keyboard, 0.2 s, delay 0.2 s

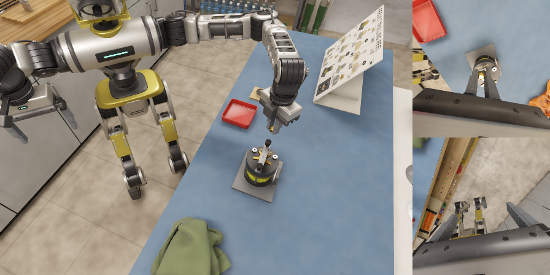R -408 484 397, 0 100 0, -93 0 -36, 110. L 190 588 483, 1 100 -1, 54 -1 -84, 15. Base. Camera 793, -2 79 61, 100 2 0

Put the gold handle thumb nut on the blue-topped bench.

L> d20 w43 e7 x5
